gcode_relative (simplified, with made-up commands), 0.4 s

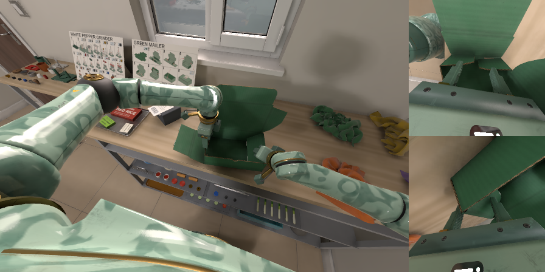R 483 -120 57, 62 12 -77, 15 95 27, 60. L 477 116 83, 1 -1 -100, 100 -1 1, 62. Base. Head 17 52. Camera 122 22 563, 59 18 -78, 29 -96 0

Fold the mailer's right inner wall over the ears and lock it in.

T1 G91 G1 X8.7 Y-5.4 Z-10.9 A-17.3 B1.9 C7.4 S43.9
T2 G91 G1 X-8.4 Y3.0 Z28.5 A0.0 B0.0 C0.0 S62.2
